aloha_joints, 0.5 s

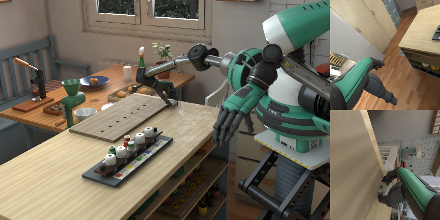R joints 7 93 -38 47 -94 108 -94, 88 -723 26, -34 55 -76, -86 -51 1, 32, tips 16 21 124, 23 68 125, 6 69 126, -10 41 58, -21 40 52. L joints 109 58 -68 121 80 -98 60, 443 171 298, 0 0 -100, -100 0 0, 96, tips 15 12 123, 21 -106 124, 4 -106 125, -13 -107 122, -28 -104 102. Torso joints 261. Base. Camera 1062 881 747, -46 -80 -38, -86 51 -2
[1.898, 1.012, -1.184, 2.119, 1.392, -1.702, 1.053, 1.00, 0.015, 0.012, 0.123, 0.021, -0.106, 0.124, 0.004, -0.106, 0.125, -0.013, -0.107, 0.122, -0.028, -0.104, 0.102, 0.128, 1.632, -0.670, 0.817, -1.634, 1.888, -1.633, 0.34, 0.016, 0.021, 0.124, 0.023, 0.068, 0.125, 0.006, 0.069, 0.126, -0.010, 0.041, 0.058, -0.021, 0.040, 0.052, 0.261, 0.000, 0.000, 0.000]

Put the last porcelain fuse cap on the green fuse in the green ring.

[1.898, 1.013, -1.184, 2.119, 1.393, -1.702, 1.052, 1.00, 0.015, 0.012, 0.123, 0.021, -0.106, 0.124, 0.004, -0.106, 0.125, -0.013, -0.107, 0.122, -0.028, -0.104, 0.102, 0.121, 1.725, -0.736, 0.879, -1.531, 1.880, -1.630, 0.18, 0.016, 0.035, 0.122, 0.023, 0.062, 0.124, 0.005, 0.061, 0.122, -0.010, 0.043, 0.056, -0.021, 0.042, 0.051, 0.261, 0.000, 0.000, 0.000]
